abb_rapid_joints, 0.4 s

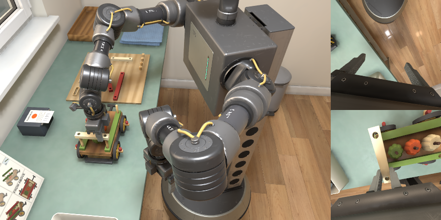R joints 102 -13 -114 69 -68 20 14, 537 61 936, 0 0 -100, -35 -94 0, 21. L joints 114 45 -126 140 -65 -3 -157, 364 299 940, 0 0 -100, -41 91 0, 110. Torso joints 739. Base. Camera 471 764 1761, -18 -67 -72, -96 27 0
T_ROB_R: MoveAbsJ [101.9,-13.4,-114.3,68.7,-68.3,20.3,13.9], vmax, fine, tool0;
T_ROB_R: g_MoveTo 21.1;
T_ROB_L: MoveAbsJ [113.9,45.1,-125.8,140.1,-65.3,-2.9,-156.9], vmax, fine, tool0;
T_ROB_L: g_MoveTo 110.0;
Set_torso [738.9];
Set_base [0.0,0.0,0.0];

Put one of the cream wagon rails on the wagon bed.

T_ROB_R: MoveAbsJ [99.8,-13.7,-115.2,68.2,-67.3,18.3,14.4], vmax, fine, tool0;
T_ROB_R: g_MoveTo 0.0;
T_ROB_L: MoveAbsJ [113.9,45.0,-125.8,140.1,-65.3,-2.9,-156.8], vmax, fine, tool0;
